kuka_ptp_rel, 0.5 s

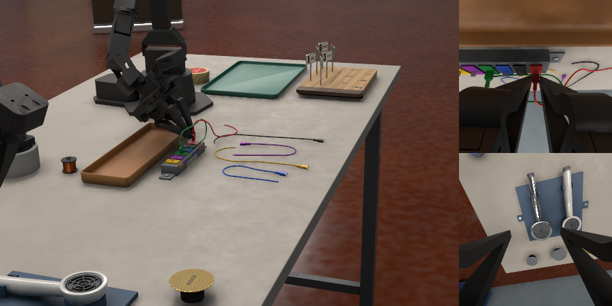R joints 0 -4 99 1 85 0, 395 -469 199, -1 1 -100, 1 100 1, 66. L joints 77 8 133 -61 56 125, 274 211 46, 72 12 -68, -11 99 6, 10. Camera 1020 -1024 542, -44 83 -35, 89 46 -3

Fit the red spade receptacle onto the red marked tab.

L: PTP_REL {A1 -0.70, A2 -0.72, A3 0.03, A4 0.13, A5 -0.80, A6 -0.63}
L: GRIP(14.5)
